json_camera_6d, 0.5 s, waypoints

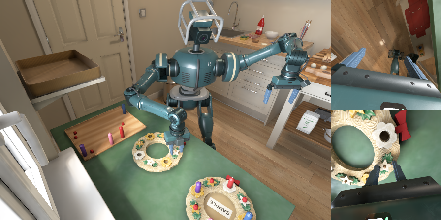R 53 196 875, 1 81 58, 96 -18 24, 37. L 539 -45 866, 1 82 58, -100 1 0, 110. Base. Camera 705, -1 -82 -58
{"right": {"position": [0.053, 0.196, 0.875], "rotation": [-0.294, -0.553, 0.780, 0.956, -0.175, 0.237], "gripper": 0.037}, "left": {"position": [0.539, -0.045, 0.866], "rotation": [0.006, 0.578, -0.816, -1.000, 0.009, -0.001], "gripper": 0.110}, "base": [0.000, 0.000, 0.000]}

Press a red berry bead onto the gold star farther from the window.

{"right": {"position": [0.052, 0.194, 0.874], "rotation": [-0.295, -0.553, 0.779, 0.956, -0.175, 0.237], "gripper": 0.052}, "left": {"position": [0.539, -0.045, 0.866], "rotation": [0.006, 0.579, -0.816, -1.000, 0.009, -0.001], "gripper": 0.110}, "base": [0.000, 0.000, 0.000]}
